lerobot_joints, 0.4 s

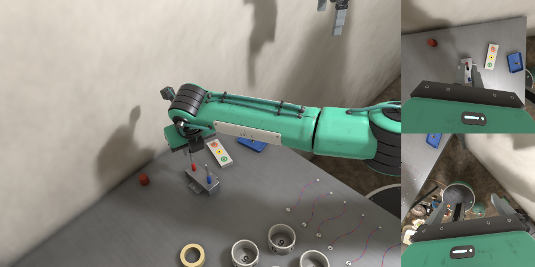R joints -27 133 44 124 -54 77 -125, 435 -249 299, 0 0 -100, 0 -100 0, 110. L joints 91 -5 -102 25 113 -73 -43, 826 -27 121, 11 -28 -95, -94 -34 -1, 16. Torso joints 639. Camera 765 568 818, 3 -68 -73, -99 7 -11
{"right_j1.pos": -26.7, "right_j2.pos": 132.6, "right_j3.pos": 43.5, "right_j4.pos": 123.9, "right_j5.pos": -54.0, "right_j6.pos": 76.6, "right_j7.pos": -125.0, "right_grip.pos": 100, "left_j1.pos": 91.4, "left_j2.pos": -4.8, "left_j3.pos": -102.4, "left_j4.pos": 25.1, "left_j5.pos": 113.5, "left_j6.pos": -72.6, "left_j7.pos": -43.3, "left_grip.pos": 14, "t1.pos": 639.1}

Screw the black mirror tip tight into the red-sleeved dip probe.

{"right_j1.pos": -26.6, "right_j2.pos": 132.5, "right_j3.pos": 43.5, "right_j4.pos": 123.9, "right_j5.pos": -54.0, "right_j6.pos": 76.6, "right_j7.pos": -125.0, "right_grip.pos": 100, "left_j1.pos": 94.0, "left_j2.pos": -0.9, "left_j3.pos": -106.2, "left_j4.pos": 37.8, "left_j5.pos": 107.4, "left_j6.pos": -65.5, "left_j7.pos": -7.3, "left_grip.pos": 14, "t1.pos": 639.2}
